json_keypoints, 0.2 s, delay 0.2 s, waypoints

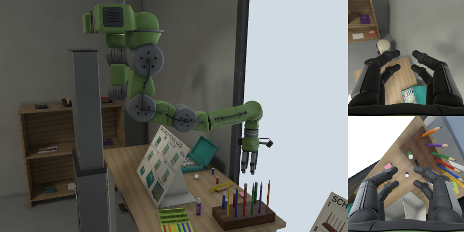R 529 -230 951, 0 -1 -100, -68 -73 0, 33, tips 18 -25 147, 18 24 147, -18 25 147, -18 -25 146. L 379 621 1322, 42 61 -67, 90 -35 25, 25, tips 18 21 147, 18 -20 147, -18 -20 147, -18 20 147. Base. Camera -227 -1258 1489, 36 90 -24, 93 -37 0
{"right": {"points": [528.7, -229.7, 1071.0, 547.2, -211.0, 950.9, 511.1, -249.7, 951.0], "thumb": [18.4, -24.6, 146.7], "index": [18.4, 24.3, 146.8], "middle": [-18.4, 25.1, 146.7], "ring": [-18.4, -24.7, 146.5]}, "left": {"points": [328.7, 547.6, 1402.9, 399.3, 612.9, 1327.7, 358.7, 628.7, 1316.7], "thumb": [18.4, 20.5, 146.8], "index": [18.4, -20.5, 146.8], "middle": [-18.4, -20.5, 146.8], "ring": [-18.4, 20.4, 146.8]}, "base": [0.0, 0.0, 0.000]}

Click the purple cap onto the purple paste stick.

{"right": {"points": [480.9, -178.9, 1009.2, 502.2, -163.0, 889.1, 459.4, -196.3, 889.3], "thumb": [18.4, -25.0, 147.0], "index": [18.4, 25.1, 147.0], "middle": [-18.4, 25.9, 146.8]}, "left": {"points": [329.0, 548.4, 1402.4, 399.7, 613.1, 1326.8, 359.1, 629.5, 1316.2], "thumb": [18.4, 20.8, 147.1], "index": [18.4, -20.8, 146.9], "middle": [-18.4, -20.8, 146.9], "ring": [-18.4, 20.7, 146.9]}, "base": [0.3, -0.1, 0.000]}
